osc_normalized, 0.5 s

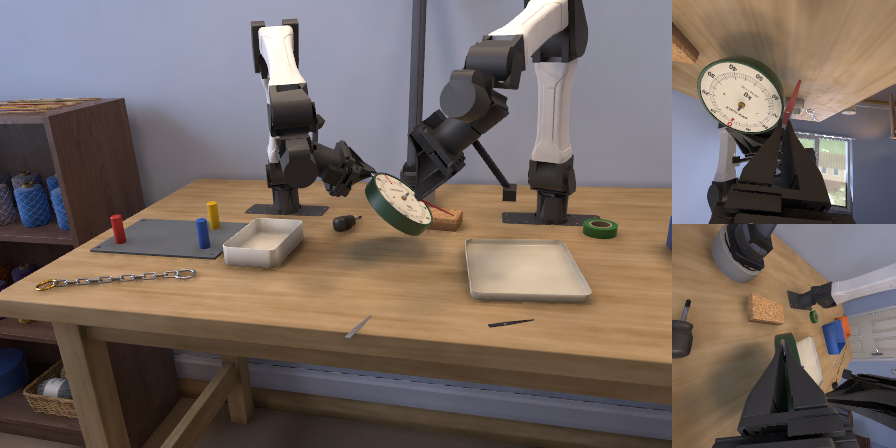R 213 -59 145, -47 74 -47, 2 54 84, 6. L 335 60 138, -11 -75 -65, 98 -17 3, 7. Camera 1238 168 429, -90 -26 -35, -26 96 -6

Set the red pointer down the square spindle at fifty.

[0.000, 0.000, 0.000, 0.000, 0.000, 0.000, 1.00, -0.323, -0.068, -0.022, -0.329, -0.173, -0.385, 1.00]
